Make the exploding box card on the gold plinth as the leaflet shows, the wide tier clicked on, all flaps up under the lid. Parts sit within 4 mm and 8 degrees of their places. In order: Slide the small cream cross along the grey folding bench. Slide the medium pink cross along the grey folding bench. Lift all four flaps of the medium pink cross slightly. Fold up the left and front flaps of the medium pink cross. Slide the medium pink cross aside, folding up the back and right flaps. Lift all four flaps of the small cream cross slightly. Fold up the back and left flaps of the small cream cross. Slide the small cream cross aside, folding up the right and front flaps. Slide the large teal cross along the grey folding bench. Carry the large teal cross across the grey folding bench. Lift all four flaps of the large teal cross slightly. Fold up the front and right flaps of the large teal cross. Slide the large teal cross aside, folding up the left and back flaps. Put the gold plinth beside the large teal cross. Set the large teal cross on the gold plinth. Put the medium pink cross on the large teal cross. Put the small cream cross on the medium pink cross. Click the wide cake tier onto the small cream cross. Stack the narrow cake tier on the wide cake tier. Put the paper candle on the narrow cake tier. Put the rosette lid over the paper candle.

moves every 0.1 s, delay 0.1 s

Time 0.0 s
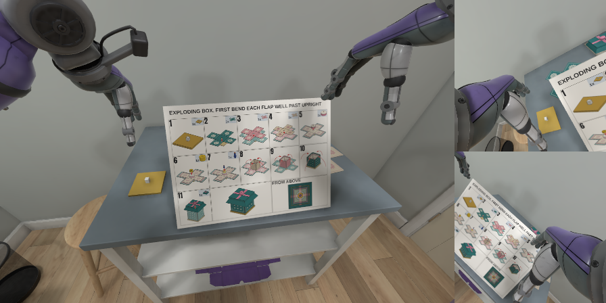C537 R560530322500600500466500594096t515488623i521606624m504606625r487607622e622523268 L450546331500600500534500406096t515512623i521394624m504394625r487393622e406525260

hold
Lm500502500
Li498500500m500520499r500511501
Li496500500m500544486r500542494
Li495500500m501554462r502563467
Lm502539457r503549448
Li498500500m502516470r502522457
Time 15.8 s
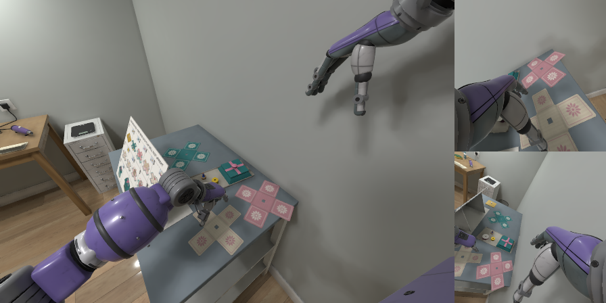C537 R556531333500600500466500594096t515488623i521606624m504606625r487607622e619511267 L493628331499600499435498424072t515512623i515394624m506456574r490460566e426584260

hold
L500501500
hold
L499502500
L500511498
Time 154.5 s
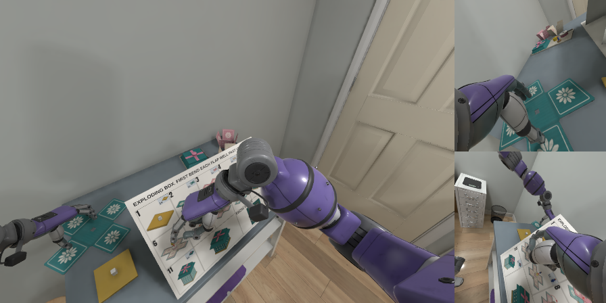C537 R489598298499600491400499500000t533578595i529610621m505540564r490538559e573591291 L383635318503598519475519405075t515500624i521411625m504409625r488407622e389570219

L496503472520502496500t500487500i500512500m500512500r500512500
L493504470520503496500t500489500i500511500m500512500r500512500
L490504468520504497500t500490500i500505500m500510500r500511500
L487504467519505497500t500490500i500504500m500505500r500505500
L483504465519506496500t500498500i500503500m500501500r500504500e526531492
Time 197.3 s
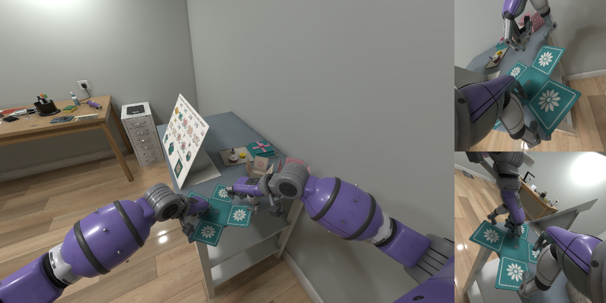C537 R513622337490599507419488557032t517515609i515580610m506544574r490540566e598586276 L478637326493599491445489417033t516486610i515421610m506456574r490460566e418581255

R493506542493517494500 Li498492503
R492511542494518493500
R490515541494517493500 Li498491503
R487519539494517494500
R485523536495517494500
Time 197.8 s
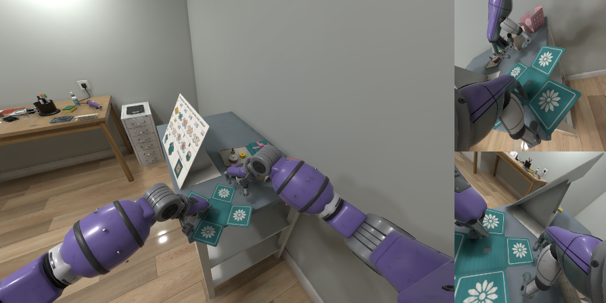C537 R509627357501600495439504579033t516514609i515580610m506544574r490540566e579589289 L478637326494599491445489417033t516486610i515421610m506456574r490460566e418581255

R488527525496513495500 Li498490502
R492527514498507497500
R496519505500503498500
R498507499
R498501495
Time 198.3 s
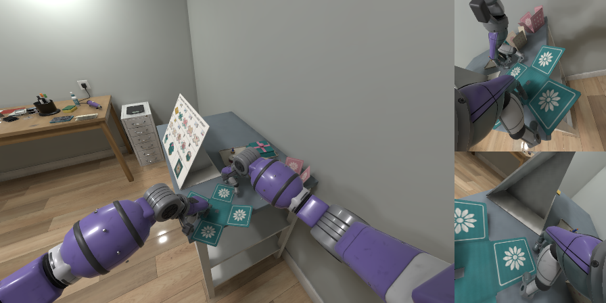C537 R505638366506599489453512587033t516514609i515580610m506544574r490540566e564590294 L478637326494599491445489418033t516486610i515420610m506456574r490460566e418581255

R498501493
R498501494
R499500497
R499496498i500499500 Li498489503
R499491498i500498500
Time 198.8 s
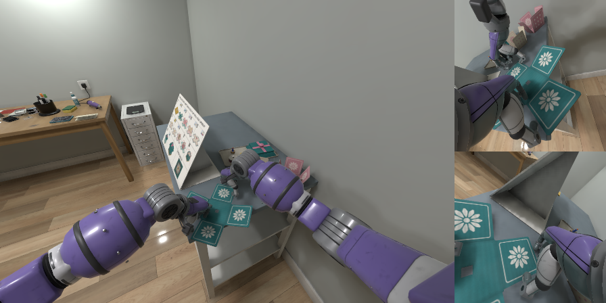C537 R504637364506599490453511587034t516514609i515582610m506544574r490540566e564591293 L478637326494599491445489418033t516486610i515420610m506456574r490460566e418581255

R498485497i500497500
R498482495
R497479491i501495500 Li498490502
R496479488499500500500
R494481485
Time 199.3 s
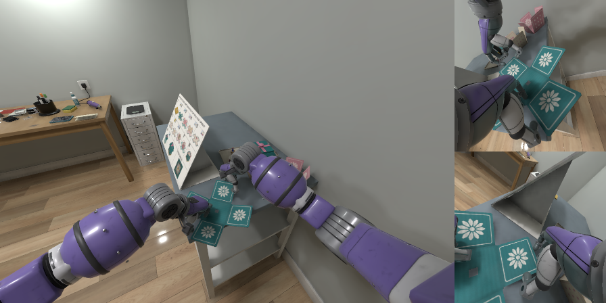C537 R504628361506599491453511588034t516514609i515583611m506544574r490540566e566590294 L478637326494599491445489418034t516486610i515418610m506456574r490460566e418581255

R495485486i501494499 Li499492502
R498489496
R503494507499498500500i501495500 Li499494502
R506497508499492501500
R509500502500486503500i500501500 L499503499
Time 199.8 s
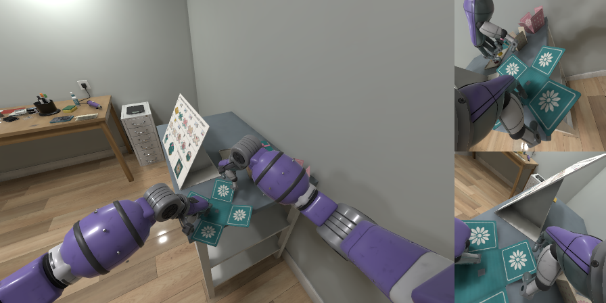C537 R503622359506599490452511587031t516514609i516577610m506544574r490540566e567589295 L478637326494599491444489418035t516486610i515417610m506456574r490460566e418581255

R510501496501483504500i499503500 L494489502i499495503
R510502494501482504500 L488474507498499501500i499496503
R509501494500482503500 L476469516499498500500i500502500
R510502494500482503500i500501500 L465474522500497500500i501506498
R509502494500482503500 L458480526500497500500i501506498
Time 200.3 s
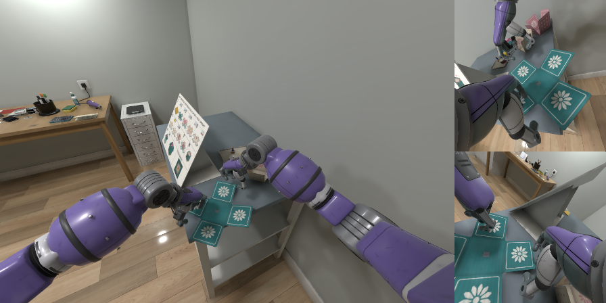C537 R508622357503600492428507569033t516514609i515580610m506544574r490540566e574587293 L471628330494599490446488417036t516486610i514414613m506456574r490460566e415577256

R510502494500482503500 L458481527500497500500
R509502494500482504500 L459481527501497499500i500502499
R510503494501482504500 L462482525501497500500
R509502493501482504500 L475488516
R510502494500482503500 L491496506500499500500
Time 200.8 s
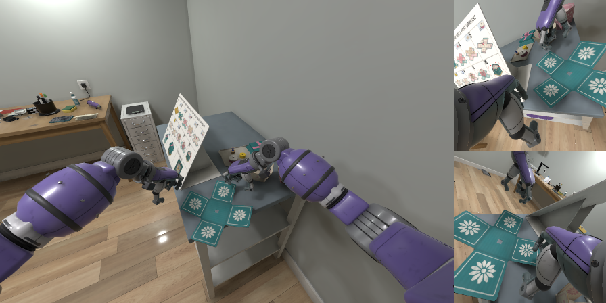C537 R512623354499600494409501542033t516514609i515580610m506544574r490540566e580586292 L451619343495599490450489414033t516486610i515420610m506456574r490460566e412570259

R510502494500482503500 L499500501
R509502495500482503500
R509501494501482503500
R509501495500483503500
R506501496500490502500
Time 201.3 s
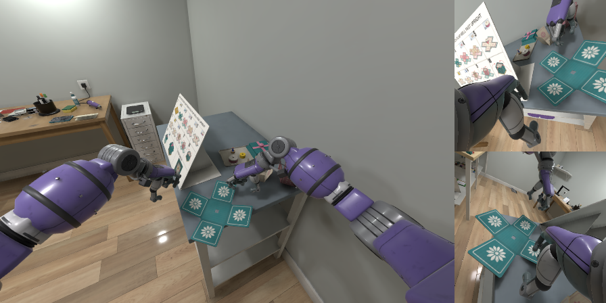C537 R517624351495600494401496512033t516514609i515580610m506544574r490540566e582584292 L450618343495599490451489414033t516486610i515420610m506456574r490460566e412569259

R502501499500496501500
hold
hold
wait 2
Lt504498501i500497501m500500501
Lt527485503i500481505m500501515r500501506
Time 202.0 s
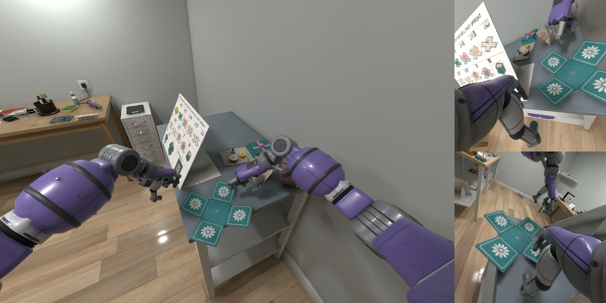C537 R518624350494600494400494505033t516514609i515580610m506544574r490540566e582583293 L450618343495599490451489414033t516486610i515420610m506456574r490460566e412569259

Lt547464496i503462503m498471545r499494531
Lt548445481i509449490m497418543r495453552
Lt524436467i508461484m499399512r494402527
Lt498444466i508481488m501427485r495411501
Lt486466478i505491491r495450482
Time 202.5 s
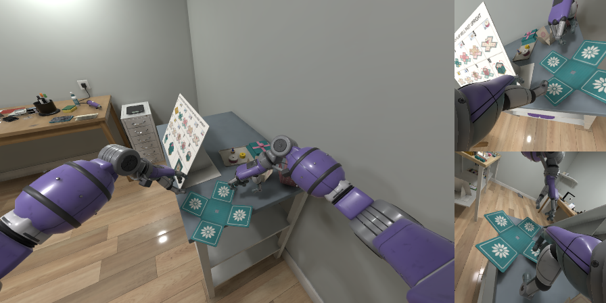C537 R518624350494600494400494505033t516514609i515580610m506544574r490540566e582583293 L450618343495599490451489414041t574421588i523362603m504367618r486388618e412569259

Lt488487493i503497497m500494495r499490493
Lt495503507i502506506m500520512r500507505
Lt491512515i502515513m500577512r503553517
L500500500t483517518i502526519m501602473r506593490
Lt477517512m501575440r506584451
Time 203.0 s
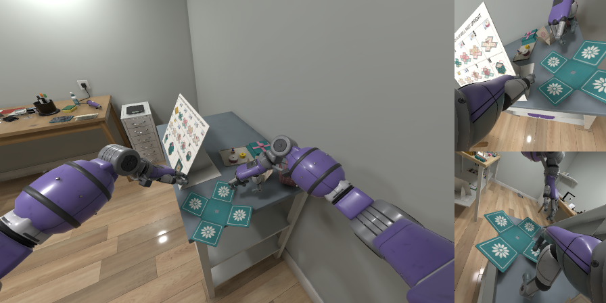C537 R518624350494600494400494505033t516514609i515580610m506544574r490540566e582583293 L450618343495599490451489414003t555407586i528369609m504409626r485399620e412569259

Lt482511506m501527447r505543444
Li500508504
Lt497503500m500500494r500500491
Lt499502500m500500498r500499494
Rt504502502i500503501m500500501
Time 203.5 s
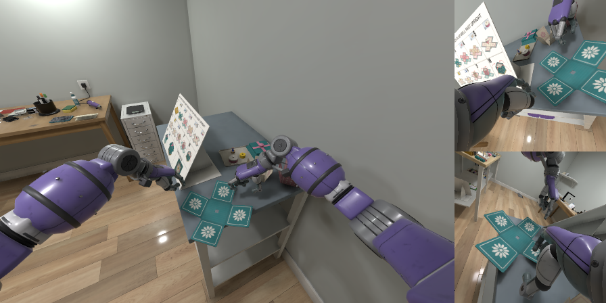C537 R518624350494600494400494505033t516514609i515580610m506544574r490540566e582583293 L450618343495599490451489414000t534421594i529389621m505460564r491464563e412569259

Rt526515504i500519505m500499515r500499507 Lr500499497
Rt547536497i502539502m498529545r498508533 Lt499500500
Rt548555481i506552489m497582543r495550553
Rt524564467i509537487m499601512r492593530
Rt498556465i509519488m501574485r492593494
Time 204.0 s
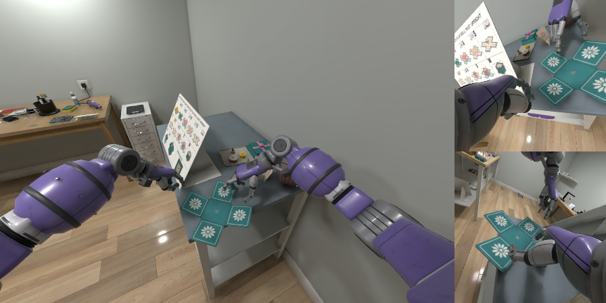C537 R518624350494600494400494505042t570557602i519630608m503598627r485568616e582583293 L450618343495599490451489414000t532422594i529390621m505460564r491463559e412569259

Rt486534478i506508492r499555476
Rt489513493i503503496m500506495r501515489
Rt494498507i502494506m500474515r502495505
Rt492489515i502485513m500420512r503452522
Rt483483517i502474519m501398471r506407500
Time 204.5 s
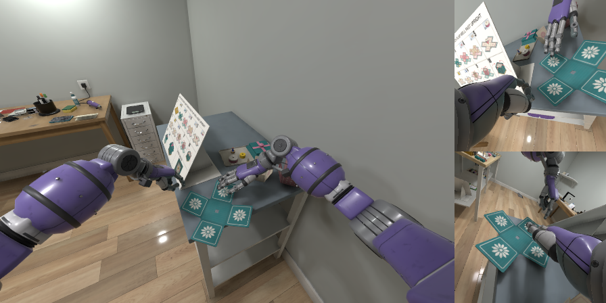C537 R518624350494600494400494505020t560599579i527638603m504630620r483636606e582583293 L450618343495599490451489414000t532422594i529390621m505460564r491463559e412569259

Rt476482513m501427444r507409453
Rt481488505i501488507m501474451r505450438
Rt489495502i500492504m500497480
Rt498498501m500500493r500501488
Rt500498501m500501495r500500497
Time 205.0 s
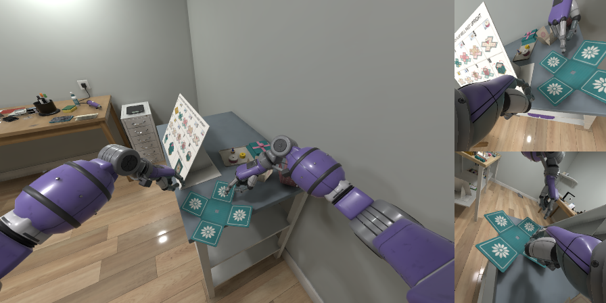C537 R518624350494600494400494505000t533580594i529612621m505539569r490538560e582583293 L450618343495599490451489414000t532422594i529390621m505460564r491463559e412569259

R501509499500497500500t500498500 L500507500
R502526499500491501500t500498500 L500519499e502505498
R502536498500489502500t499499500 L501529498500499500500e503509497
R501535499500491502500 L501532498
R501525499500495500500 L503526498
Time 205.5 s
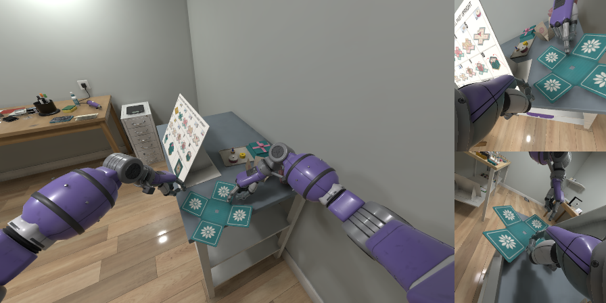C537 R519634350493600493400493494000t533578595i529610622m505540564r490537559e579585293 L450627343495599490451489413000t532422594i529390621m505460564r491463559e413571259

R500511500 L506513498
L508503498
L507497498
L508489498
Ri499497501 L514479496500500500500
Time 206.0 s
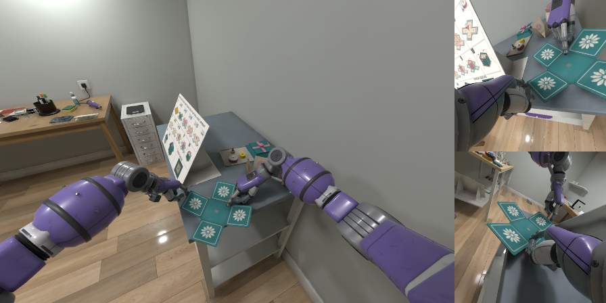C537 R519638350492599493401491491000t532578595i529611621m505540564r490537559e576586293 L453631342495599490452489413000t532422594i527390621m505460564r491463559e415574258

R500504499 L522476494
L529482492i502500500
L532494491
L535504490i502500500
Ri499496502 L531508491
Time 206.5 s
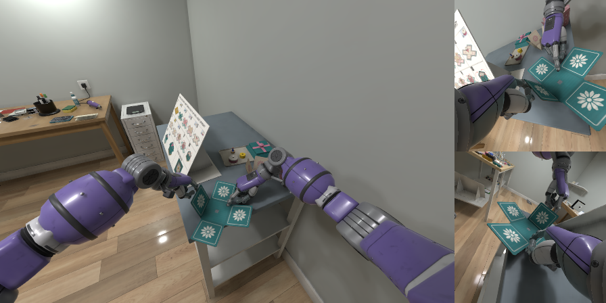C537 R519638350491599493401491491000t532578595i529611621m505540564r490537559e576586293 L466623338495599490452489413000t532422594i529390622m505460564r491463559e415573260

L526507493
R500504499501500498500 L521507494
Ri499495502 L520511494
L518513495e508505502
L513512497
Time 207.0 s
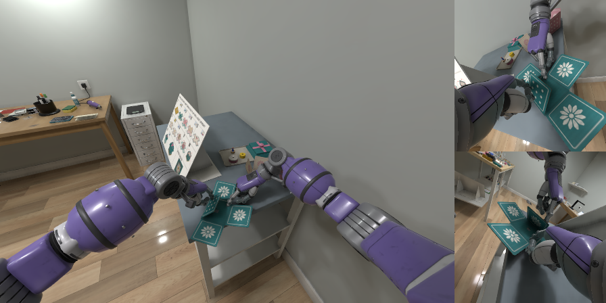C537 R519638350491599493401491491000t532578595i529611621m505540564r490537559e577586293 L478628335495599490452489413000t532422594i530390621m505460564r491463559e421577261

L507509499i500500499
Ri499495502
L491496503
L473485508i499500500
Ri499494502 L458482512i499499500
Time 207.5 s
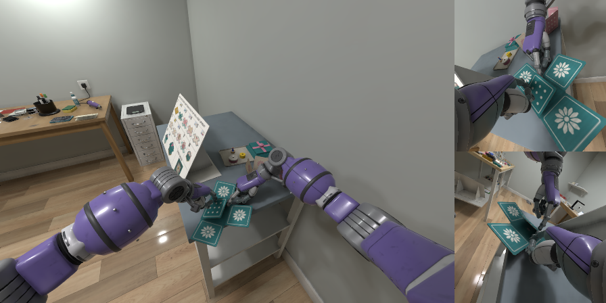C537 R519638350491599493401490491000t532578595i529611621m505540564r490537559e576586293 L478629335495599490452489413000t532422594i529390620m505460564r491463559e422578261

L455488511i500500501
L461496497i500500501
L471499475
L481500456
L490500448e469501462
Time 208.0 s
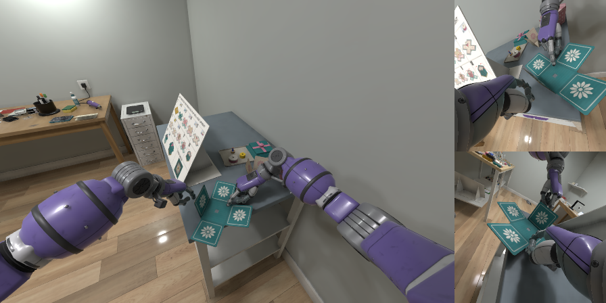C537 R519638350491599493401490491000t532578595i529610621m505540564r490537559e577586293 L460625331495599491452489413000t532422594i529390621m505460564r491463559e411574255

L503501448499498500500e477501467
Ri499494502 L519502451499497500500
L530503453499497500500
L535503453499497500500
L535503455499496500500
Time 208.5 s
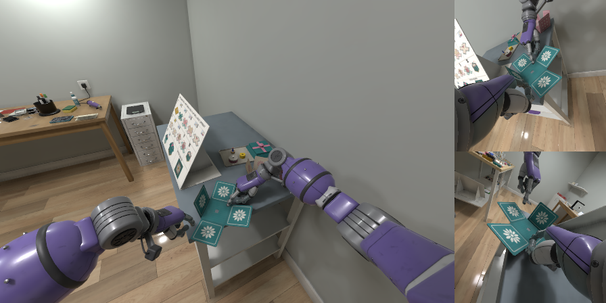C537 R519638350491599493401490491000t532578595i529610621m505540564r490537559e576586293 L467625305495599490455489411000t532422594i529390622m505460564r491463559e401577240

L533504459500496500500
L526510469
L517519484499499500500
L508520499e506507500
L504512507
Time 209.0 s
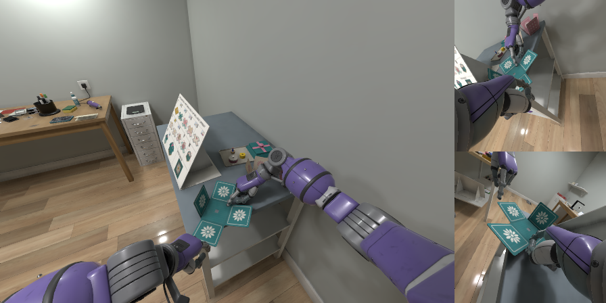C537 R519638350491599493401490491000t532578595i529610621m505540564r490537559e576587293 L479631290495599490459489409000t532422594i529390622m505460564r491463559e406586235

L502501509
L502494508
L503486511
L504477516
Ri500494502 L506476523i500498499
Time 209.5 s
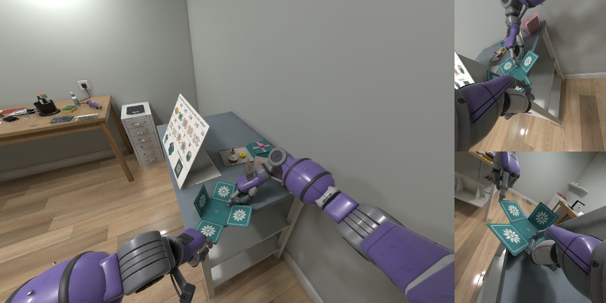C537 R519638350491599494401491491000t532578595i528610621m505540564r490537559e577587293 L481629295496599489459489409000t532422594i529394623m505460564r491463559e408586239

L508483529i500494497
L509494532
L510504535i500496498
L509508533
L508508526
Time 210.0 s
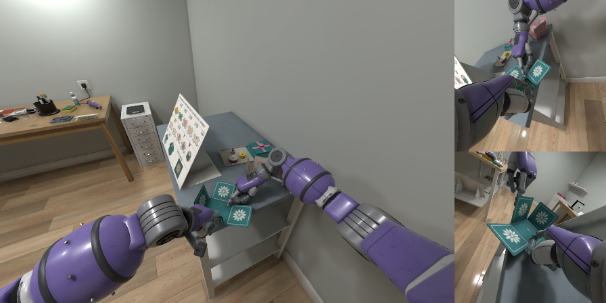C537 R519638350491599494401490491000t532578595i529610621m505540564r490537559e576586293 L485624310496599489459488409000t532422594i529389621m505460564r491463559e414583250

L506508521i500501501
L506510521
L505512518
L504512513e507500505
L502509507e503500503
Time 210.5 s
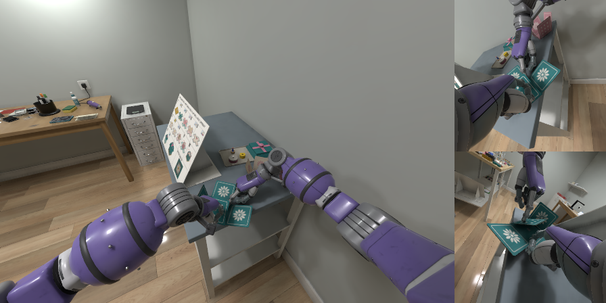C537 R519638350491599494401490491000t532578595i529610621m505540564r490537559e576586293 L488629320495599489459488409000t532422594i529391622m505460564r491463559e421584256

Ri499493502 L501505504
L497496491
L492486473i500498499
L487482459
L486488454
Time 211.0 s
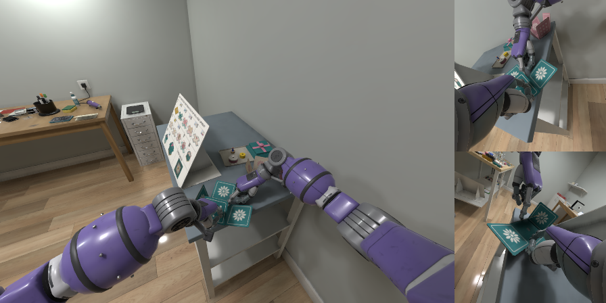C537 R518638350491599493401490491000t532578595i529610621m505540564r490537559e576586293 L487627314496599490459489409000t532422594i529390621m505460564r491463559e419583254

L489495463
Ri500493503 L495499480i500501500
L498500495
hold
hold
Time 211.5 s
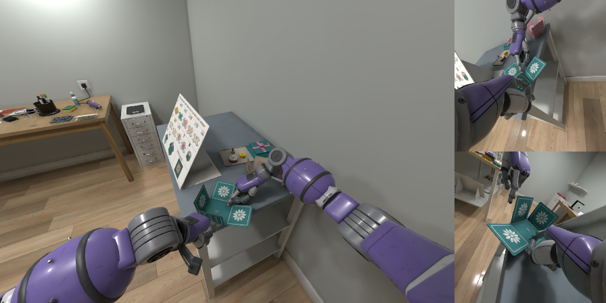C537 R518638350491599493401490491000t532578595i529610622m505540564r490537559e576586293 L483625302496599490459489409000t532422594i529391621m505460564r491463559e411584246

hold
Ri499494502 L484489511
R501501499 L468478521
R500484500 L462473525e479474501
R500467503 L468477522501501499500
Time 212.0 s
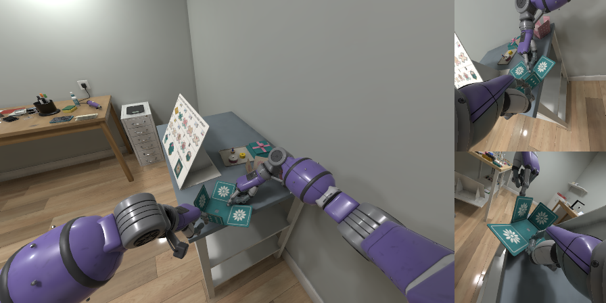C537 R519637350492599493401491491000t532578595i528608622m505540564r490537559e577586293 L475619308495599490459489409000t532422594i529391621m505460564r491463559e408580246

R497465516501502496500i501500500 L480484519504506496500
R493477529502504494500i501505498 L489493517506511493500
R487489541503506492500 L497499515507514490500
R486495548503507491500i500504499 L500506514508514490500
R487498547503507491500 L502518510506509493500
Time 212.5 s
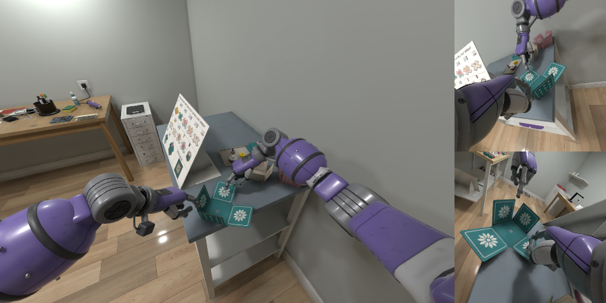C537 R516625363501600496400500497000t532578595i529609622m505540564r490537559e571579301 L468614317505600498445501417000t532422594i529391621m505460564r491463559e402574244

R489497545504506492500 L501531506503504497500
R493498531503504494500 L502540505
R496499515 L503545507
L503542508500500500500
L502537506
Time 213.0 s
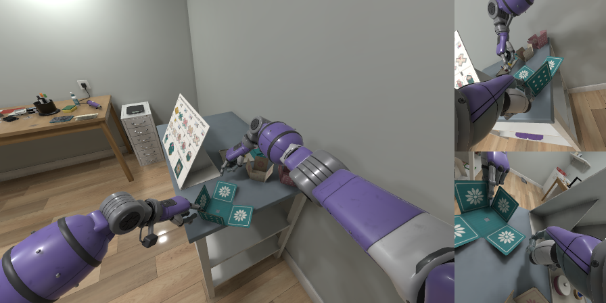C537 R512625378510599499401510504000t532578595i529610622m505540564r490537559e551566311 L469631321509600501440507420000t532422594i529391621m505460564r491463559e406581241

L501523503
hold
L500505499
hold
hold
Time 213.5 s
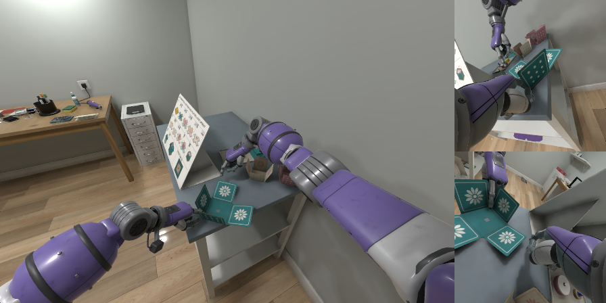C537 R512625378510599500401510505000t532578595i529610622m505540564r490537559e551566312 L470638323510599503440508420000t532422594i529389620m505460564r491463559e409584242

R501509499 Li499502502
R502521497500501500500 Li499503502
R502522494
R499513493 Li499504502
R498502493
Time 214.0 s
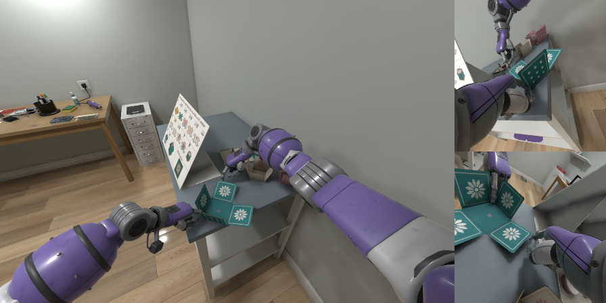C537 R512631377510599499401510505000t532578595i529610622m505540564r490537559e551569310 L470638323511599503440509420000t532422594i529389621m505460564r491463559e409584241

R498497494
R497488491i500501499 Li500502501
R495478485i501501499
R494478477i502501499e528509491
R492485472i502500500
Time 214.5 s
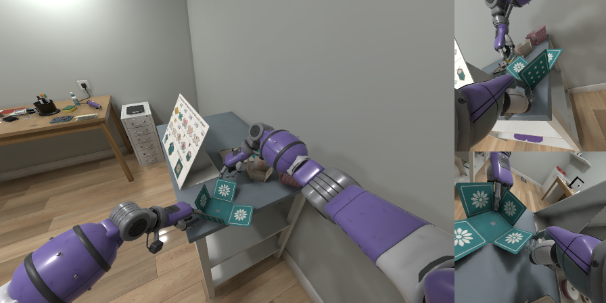C537 R511625371510599500401510506000t532578595i528610621m505540564r490537559e559574307 L470638323511599503440509420000t532422594i529389621m505460564r491463559e409584241

R491497467 Li499502500
R490505466
R491508470 Li499503501
R493507477 Li499505501
R494509479 Li499505502
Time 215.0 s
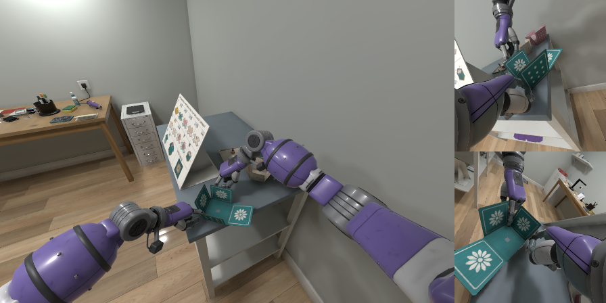C537 R506624355510599500401510506000t532578595i529610621m505540564r490537559e570580301 L470638323511599503440509420000t532422594i529389621m505460564r491463559e409585241

R494512480 Li499505502
R495513483 Li499505502
R496512489 Li499505502
R498508494
Ri500499500 Li499506502
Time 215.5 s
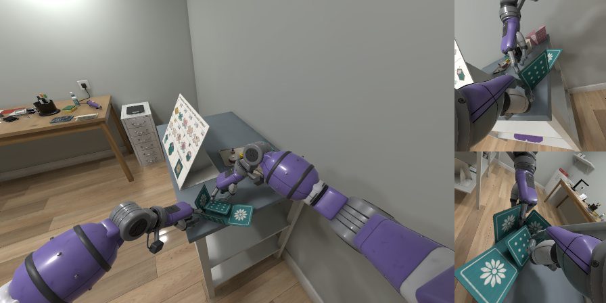C537 R504630347510599500401510505000t532578595i529610621m505540564r490537559e573585296 L470638323511599503440509420000t532422594i529389621m505460564r491463559e409584241

R504494513 L499504499
R509483532
R514481544
R516490543i500501500
R527497528 Li499506503
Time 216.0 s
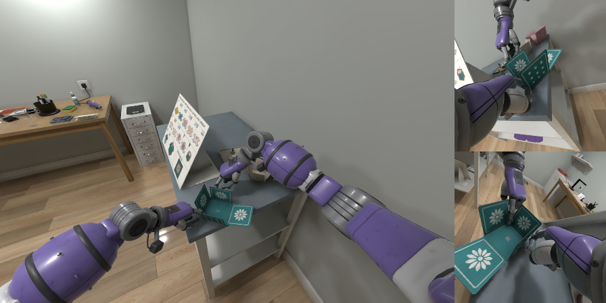C537 R508625359510599499401510505000t532578595i529609621m505540564r490537559e570581300 L470638323511599503440509420000t532422594i529390621m505460564r491463559e409584241

R539499507
R548500489
R548501479
R541501467500502500500 Li499505502
R531501456500503500500
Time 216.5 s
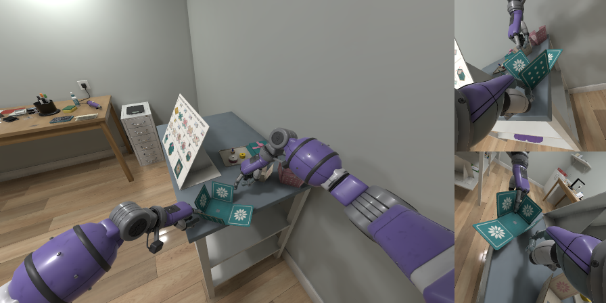C537 R528625358510599500401510506000t532578595i529610621m505540564r490537559e580578298 L470638323511599503440509420000t532422594i529390622m505460564r491463559e409584241

R523501449500504500500 Li499506502
R520501447499504500500
R518502448499504500500e544481465 Li498506501
R517503450499503500500 Li499504501
R510510465499502500500 Li499505501
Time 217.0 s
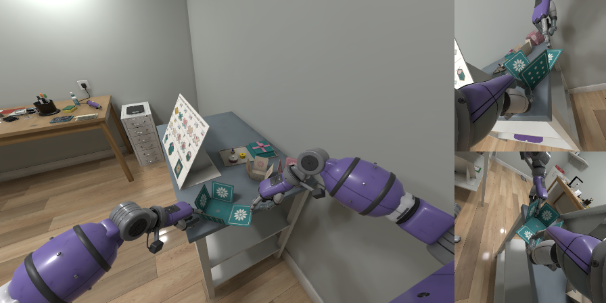C537 R540625332511599500401510513000t532578595i529610621m505540564r490537559e605575279 L470638323511599503440509420000t532422594i529390621m505460564r491463559e409584241

R502520482
R495521496 Li499506502
R492512502 Li499507503
R492501503
R493496502
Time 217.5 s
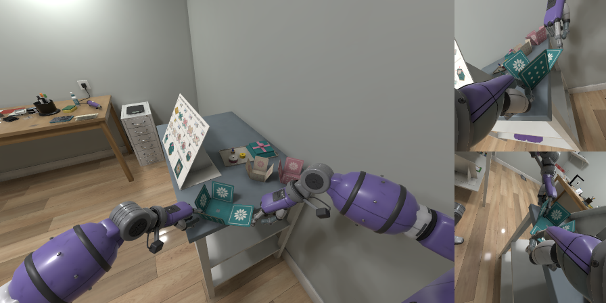C537 R539631325510599499401510514000t532578595i529610621m505540564r490537559e610574273 L470638323511599503440509420000t532422594i529390621m505460564r491463559e409584241

R490487503
R484477505
R476477507
R471485509i499504498
R467496510i499504498
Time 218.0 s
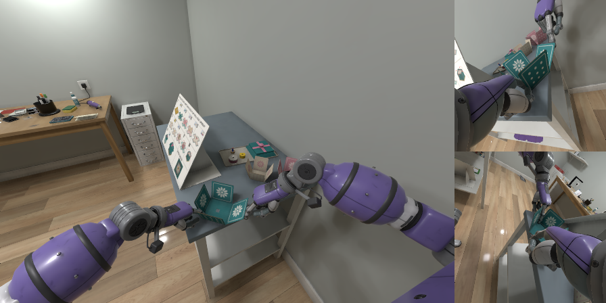C537 R532623328510599499401510514000t532578595i529608622m505540564r490537559e606575277 L470638323511599503440509420000t532422594i528390621m505460564r491463559e409584241

R466504511
R469508509
R475507507
R479508506
R480511507i501500500
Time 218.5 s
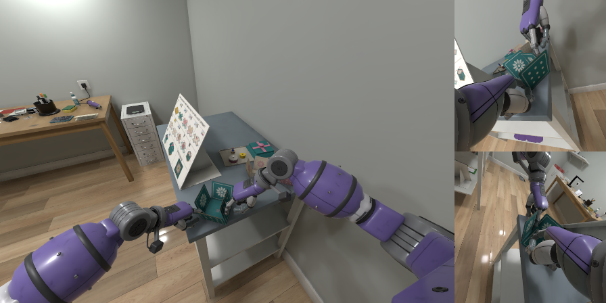C537 R517625332511599499402511514000t532578595i528611621m505540564r490537559e593583285 L470638323511599503440509420000t532422594i529390621m505460564r491463559e409584241

R483513506
R488512504
R494508502i500500501
hold
R512494497
